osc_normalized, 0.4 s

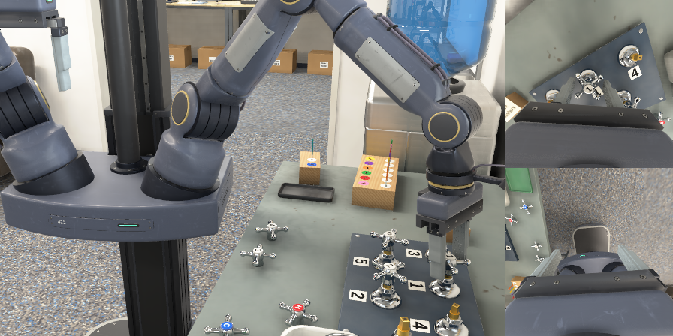R 377 6 347, 0 0 -100, 0 -100 0, 110. L 346 629 68, 9 10 -99, 72 -70 0, 54. Camera 1037 386 495, -92 -8 -37, -9 100 0

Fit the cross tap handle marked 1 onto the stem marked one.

[0.000, 0.000, 0.000, 0.000, 0.000, 0.000, -1.00, -0.019, -0.022, 0.180, 0.000, 0.000, 0.000, 0.02]
